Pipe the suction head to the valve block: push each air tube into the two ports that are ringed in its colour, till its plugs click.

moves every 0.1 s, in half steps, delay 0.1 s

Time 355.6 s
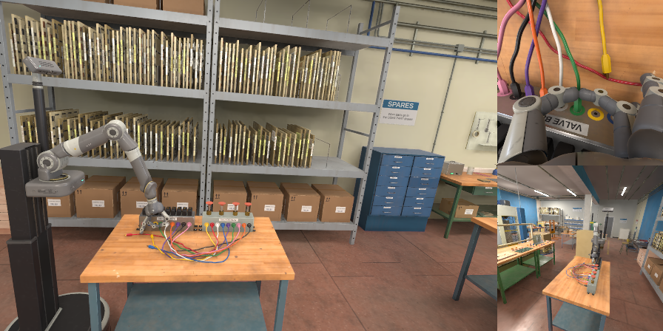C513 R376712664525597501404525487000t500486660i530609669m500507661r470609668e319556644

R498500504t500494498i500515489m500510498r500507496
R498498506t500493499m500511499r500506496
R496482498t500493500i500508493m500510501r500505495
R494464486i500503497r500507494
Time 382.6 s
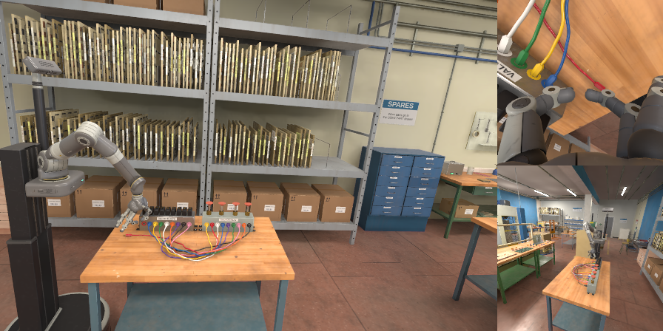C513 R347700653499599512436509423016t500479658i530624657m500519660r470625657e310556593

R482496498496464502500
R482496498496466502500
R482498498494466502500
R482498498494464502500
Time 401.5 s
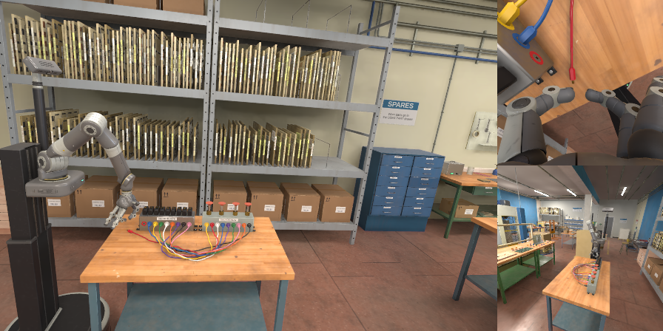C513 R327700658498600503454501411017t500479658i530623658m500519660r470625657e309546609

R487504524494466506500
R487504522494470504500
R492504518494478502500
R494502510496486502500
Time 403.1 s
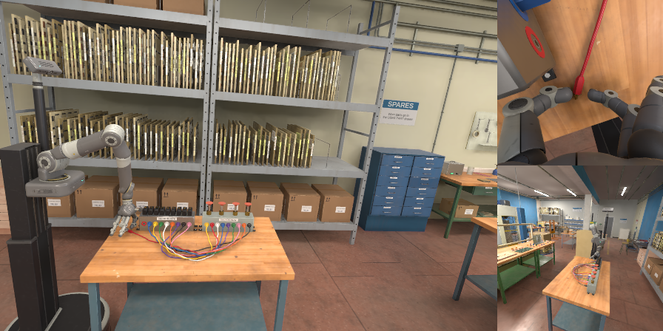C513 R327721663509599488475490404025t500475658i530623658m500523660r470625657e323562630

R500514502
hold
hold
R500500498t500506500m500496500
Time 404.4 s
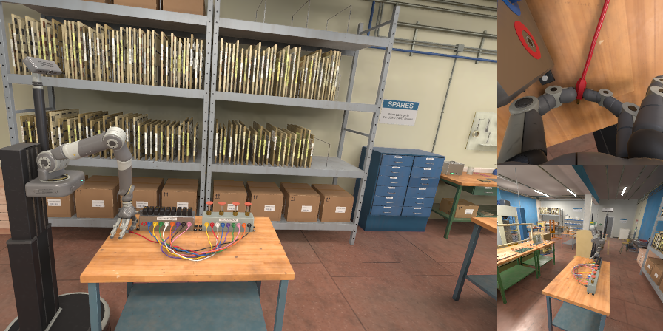C513 R327724663509599488475491404009t500482658i530623658m500515661r470625657e324566631

Rt500505498i500497503m500493497
Ri500497502m500492496
Rt500505498i500495504m500491496r500496503
Rt500505498i500495504m500490495r500495503
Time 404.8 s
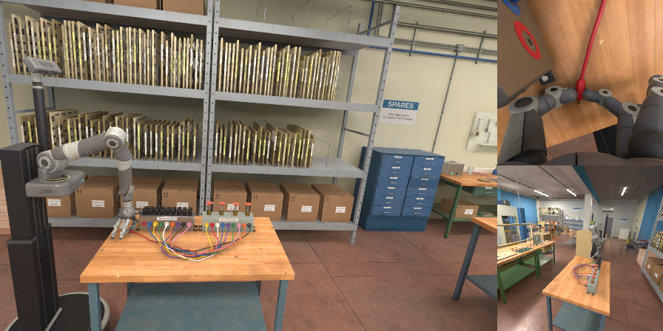C513 R327724663509599488475491404008t500483657i530620661m500514660r470618663e325566631

R500496498i500494504r500495504
R496482490500498500500t500506497m500489494r500495503
R491470480500496500500t500507497i500496502m500488493r500496503
R487474470500488500500i500496503m500487493e485474472
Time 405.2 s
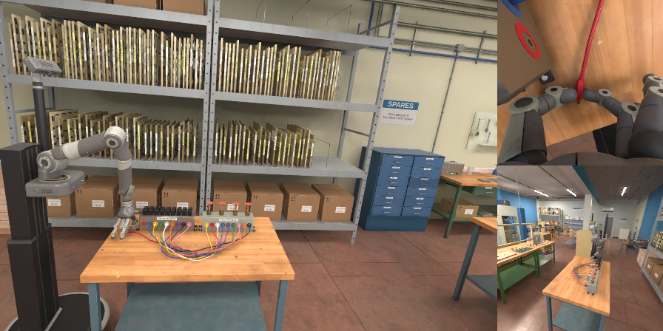C513 R327722662510599488476491403007t500483657i530612666m500514660r470612667e324564630

R485486462500482500500t500508496i500496503m500486492r500497502e489484464
R485494460500480500500e493490466
R487500462500480500500i500497502m500485491r500497502e495496468
R487510468500480500500e499508470
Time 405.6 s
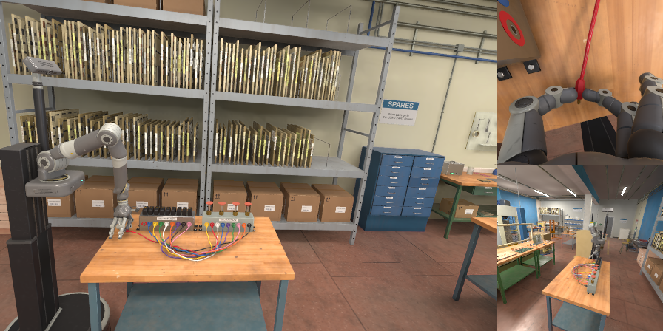C513 R324718655511599489487491401007t500483657i530608669m500514660r470608669e321559623

R489520474500484500500t500509496i500497502m500483490r500497502e505520474
R494524484500492500500t500510495m500482489e510526482
R498522494t500508496m500486492e510526492
R500514500t500502499i500501499m500495498r500501500e506518498
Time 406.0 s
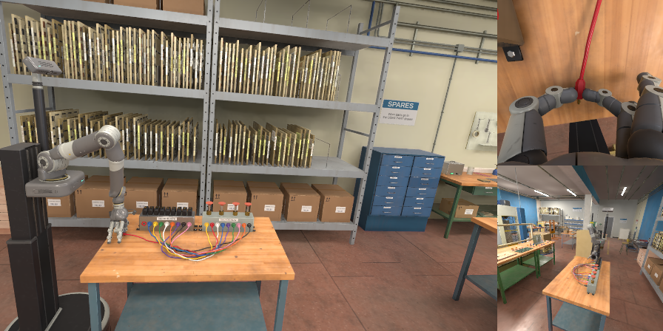C513 R322722649512599491499491400007t500483658i530606671m500514660r470606671e322563618

R500506500t500499500m500501500r500501499e504508500
Rt500497500m500502500e502504500
Rt500496500m500504500r500501499
Rt500495500m500505500r500501500
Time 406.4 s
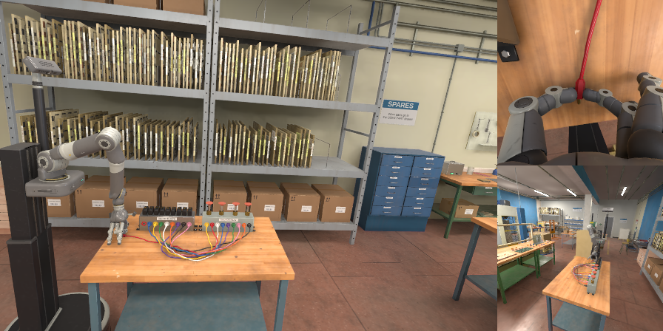C513 R322724649512599491499491400009t500482657i530606670m500515661r470606671e323565617

Rt500491500i500509494m500509499r500508495
R500500500500498500500t500494500i500513491m500506499r500509494
Ri500513490r500512491
Rt500499500i500510492r500509493
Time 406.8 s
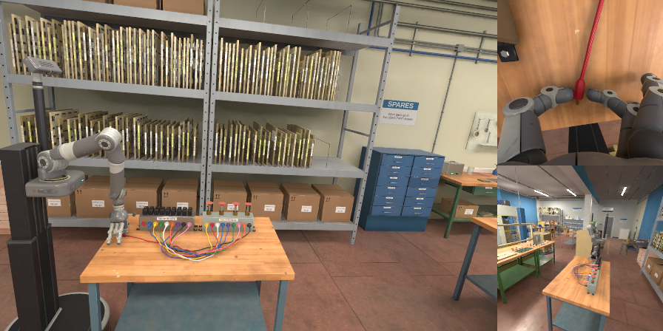C513 R322724649512599491499491400024t500475657i530614666m500522660r470613667e323565617

Rr500506495
Rt500500501i500504497r500505496
R500494500
R500472500
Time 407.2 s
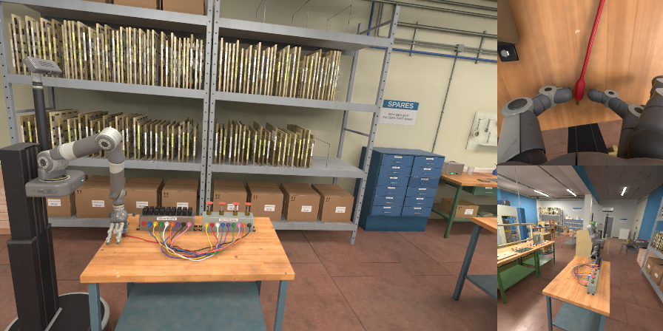C513 R322724649512599491500491400026t500474657i530624658m500523660r470622659e323565617

R498452500t500505500m500496500
R500450498500500506500
R504456498502500514500t500501499m500498499e467436537
R510460500504500514500t500505498i500496504m500492497r500499500
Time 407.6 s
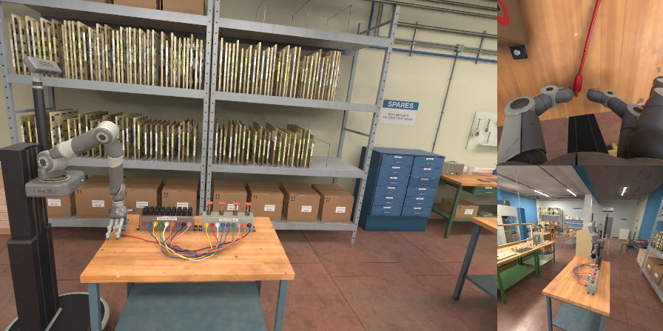C513 R322716648511599491500491400020t500477658i530624657m500521660r470623659e318555620

R512460500504500514500t500499500i500500499m500499500r500502498e470458503
R510462500504500514500t500503499i500497502m500494498r500500499
R510466498506500516500t500499501i500502498m500501502r500505495
R506480498504500512500t500502499i500499501m500496499r500503497
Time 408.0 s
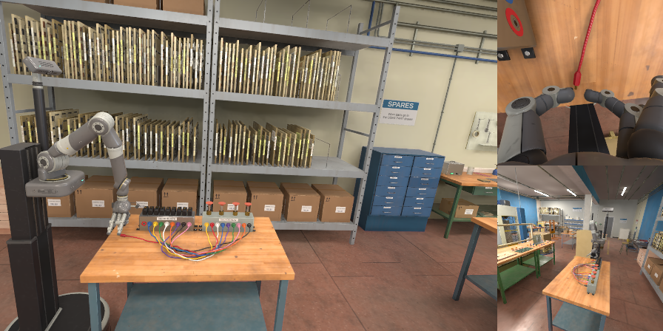C513 R324707649500600493500493400014t500479657i530622659m500517658r470620661e311545621

Rt500500501i500502498m500503502r500505496
R498500502
hold
Rr500504496
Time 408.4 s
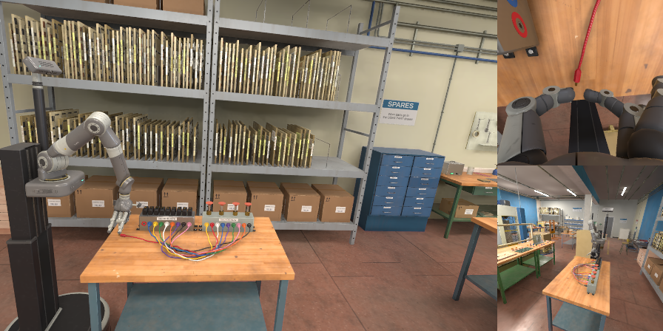C513 R324704649495600495501495400014t500479658i530623658m500517659r470621660e310545616

R508514498i500501500
R518530498
R526550499r500504496
R528564497502500500500
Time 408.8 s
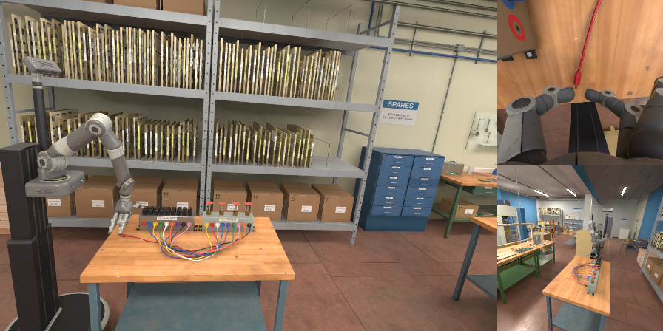C513 R326707648495600495501495400016t500479658i530626656m500518660r470621660e313548616

R518560496
R506548498500500500500
R500536500
R500526500
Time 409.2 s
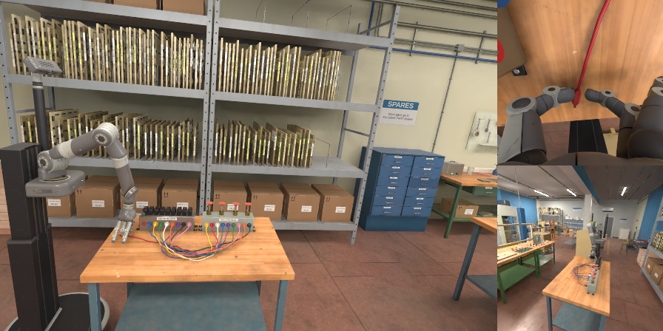C513 R330720648494600496501496400016t500479658i530625657m500518660r470621660e320559617

R500514500
hold
hold
Rt500503500m500498500r500503497
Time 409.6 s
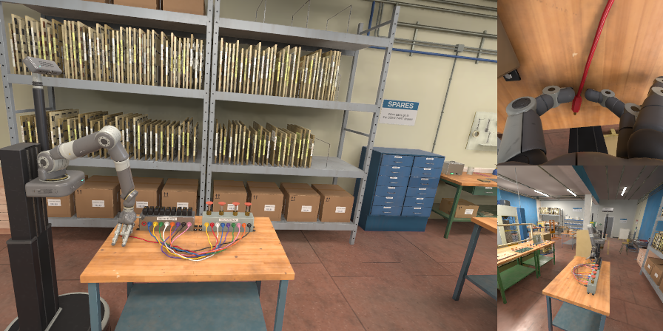C513 R330724648494600496501496400016t500479658i530625657m500518660r470621660e322562619

Rt500505500m500495500
Rt500505500
R500500500t500504500m500495500
Rt500504500m500495500
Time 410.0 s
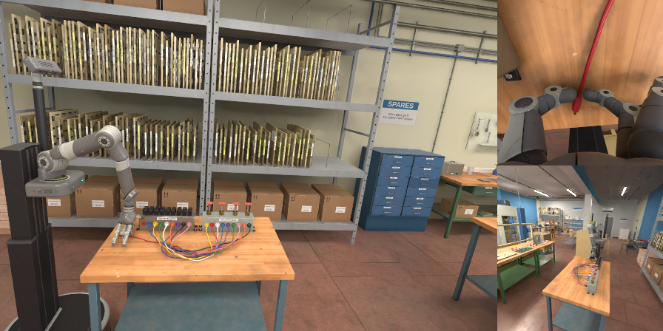C513 R330724648495600495501496400008t500483658i530625657m500514660r470620661e322562619

Rt500504500m500495500
Rt500504500m500495500
Rt500504500m500495500
Rt500505499m500494499
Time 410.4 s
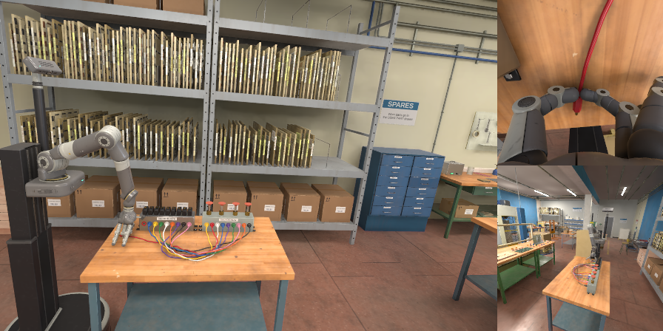C513 R330724648495600495501496400001t500486659i530625657m500510661r470620661e322562619

Rt500501499m500498499
Rt500506496i500498501m500490494r500503497
Rt500511492i500495504m500482488r500499500
Rt500516489i500493506m500475482r500496503
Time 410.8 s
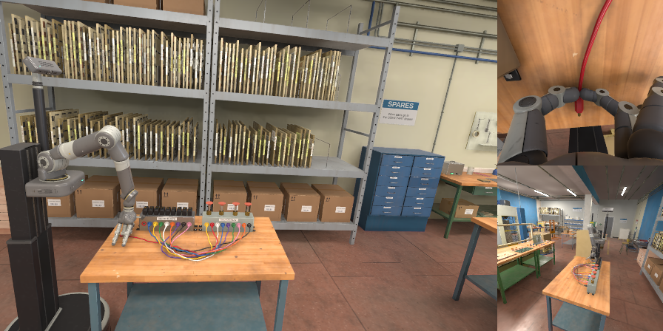C513 R330724648495600495501496400000t500487659i530624658m500509662r470620661e322562619

R500502500i500492506r500494504
Ri500492506r500496503
Ri500492506r500498502
R500498500i500492505
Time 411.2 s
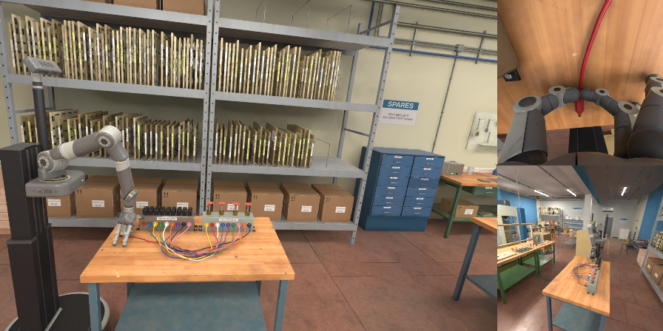C513 R330724648495600495501496400000t500487659i530615665m500509661r470609669e322562619

R500482500i500492505r500499500
R500462500i500492505
R500454500i500492505r500497502
R500458500i500492504r500494504
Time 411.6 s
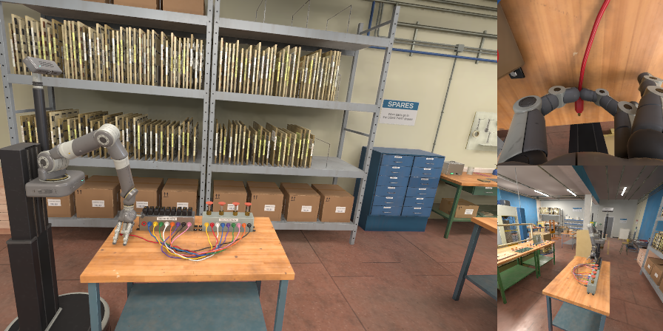C513 R330720648495600495501495400000t500487659i530606671m500509661r470608670e320559618

R500474500r500494503
Ri500496502r500498501
Ri500496502r500499500
Rr500497501
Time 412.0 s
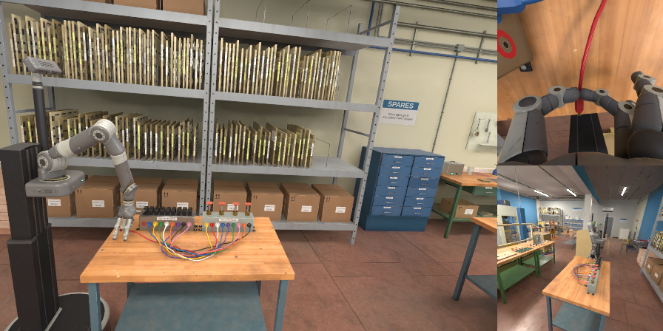C513 R330714648495600495501495400000t500487659i530598675m500509661r470602673e317554616

hold
R502496494502504500500r500496502
R506492484502512500500r500496502
R511486474504522498500r500496502
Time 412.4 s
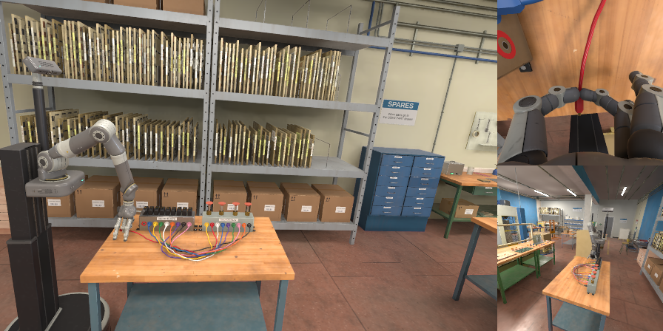C513 R330714648495600496499496400000t500487659i530595676m500509661r470599675e317554615

R517480464506530498500
R517478458508536498500
R519478456508536496500r500499500
R519478456506536496500
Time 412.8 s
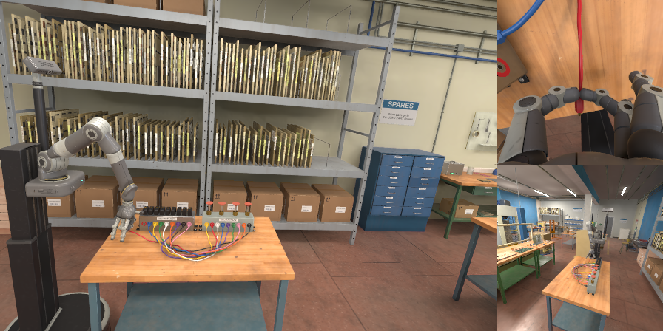C513 R333710640496600501478500402000t500487659i530595676m500509661r470595676e312551606

R519476458506536496500
R519476458506536496500
R517478458506536496500
R519482464506536494500
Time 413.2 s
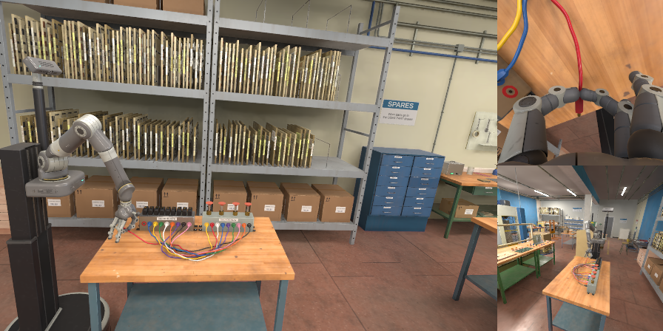C513 R338705631500600507452506413000t500487659i530595676m500509661r470594676e305547598

R519486476506536494500
R518492488504536494500
R520496499504536494500
R520502511502536494500
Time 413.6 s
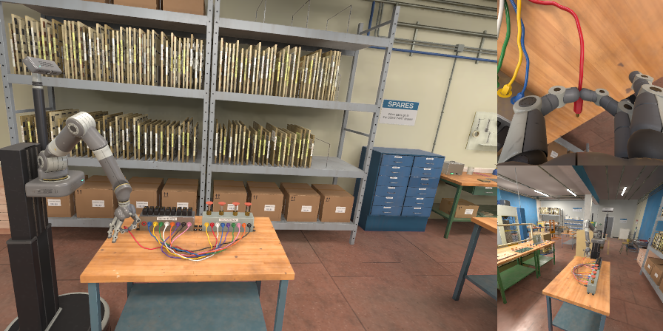C513 R342702626506599510430512430000t500487659i530595677m500509661r470595676e301544595

R519508521502536492500
R519512531502536492500
R519514534502536494500
R519514536500536494500
